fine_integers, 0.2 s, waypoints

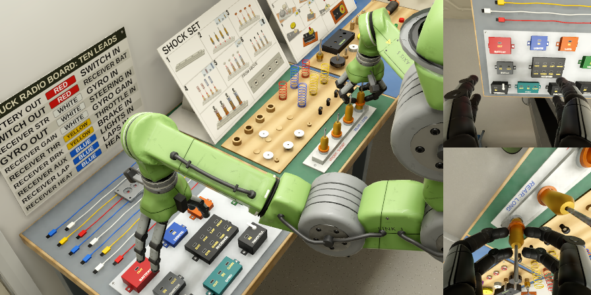R 419 -377 47, 15 -15 -98, 71 70 0, 21, tips 18 -19 131, 18 18 131, -18 15 130, -18 -15 130. L 472 311 152, 0 0 -100, 0 -100 0, 126, tips 18 74 147, 18 -74 147, -18 -74 147, -18 74 147. Base. Camera 3 664 910, 49 -54 -69, -79 -61 -8
41857,-37666,4737,11381,27173,-1205,2127,1847,-1910,13118,1842,1817,13095,-1842,1472,13016,-1842,-1495,13005,47162,31072,15187,31403,-1,22,12610,1842,7400,14658,1842,-7406,14654,-1842,-7406,14654,-1842,7407,14654,0,0,0

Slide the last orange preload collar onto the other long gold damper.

41861,-37694,3295,11366,27149,-1194,623,1847,-1757,13029,1842,1522,13000,-1842,1421,13030,-1842,-1440,13019,47193,31058,15173,31394,-1,7,12610,1842,7401,14657,1842,-7407,14654,-1842,-7406,14654,-1842,7408,14653,8,12,2
